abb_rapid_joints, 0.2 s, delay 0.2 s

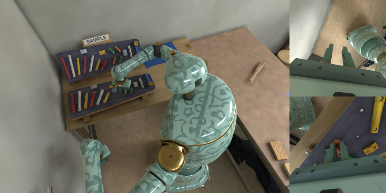R joints 81 35 -80 98 111 -110 -1, 499 -153 90, 1 1 -100, 99 15 1, 14. L joints 100 72 -90 127 126 -110 56, 389 310 172, 0 0 -100, -57 -82 0, 27. Torso joints 298. Base. Camera 66 437 1120, 23 -49 -84, -93 -36 -5
T_ROB_R: MoveAbsJ [81.1,34.9,-80.3,98.3,111.1,-110.4,-1.0], vmax, fine, tool0;
T_ROB_R: g_MoveTo 13.7;
T_ROB_L: MoveAbsJ [99.9,72.1,-90.3,127.0,126.2,-109.8,55.6], vmax, fine, tool0;
T_ROB_L: g_MoveTo 27.2;
Set_torso [297.6];
Set_base [0.0,0.0,0.0];

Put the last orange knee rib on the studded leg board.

T_ROB_R: MoveAbsJ [80.4,34.7,-80.3,97.3,110.7,-110.2,-2.3], vmax, fine, tool0;
T_ROB_R: g_MoveTo 0.2;
Set_base [0.0,-0.1,0.0];
